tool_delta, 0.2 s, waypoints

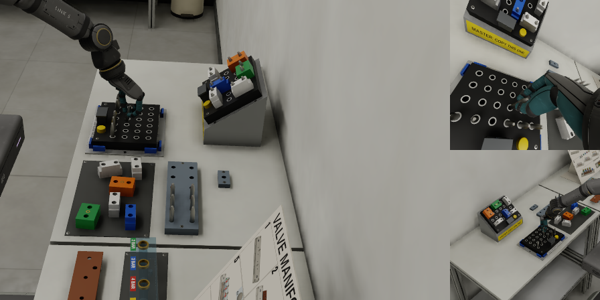R -181 804 1380, -13 97 22, 91 20 -36, 4, tips 12 29 104, 17 46 106, 4 45 104. Base. Camera 880, 4 55 84, 100 -8 0

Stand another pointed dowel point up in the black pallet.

R500497508501500500496t501506499i499494498m500500500 B500500500
